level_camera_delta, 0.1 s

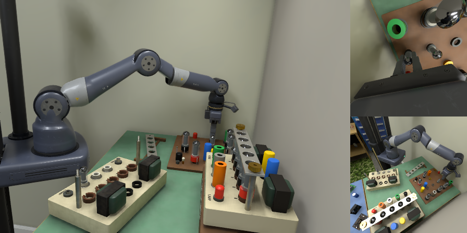R 201 411 1120, 0 100 0, -9 0 -100, 19. Base. Camera 1255, 2 29 96, 100 -7 0

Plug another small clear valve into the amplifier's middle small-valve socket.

R500489500500500500481 B500500500
